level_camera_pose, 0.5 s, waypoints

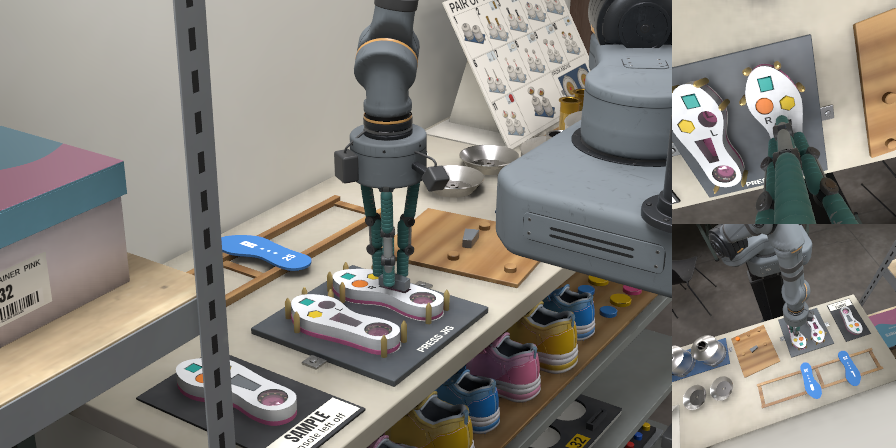R 60 684 1369, 1 100 -1, 12 1 99, 22. Camera 740, -1 41 91, 100 2 0
R515671592501600499512501599022

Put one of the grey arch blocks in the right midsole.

R515672593501600500513500599017
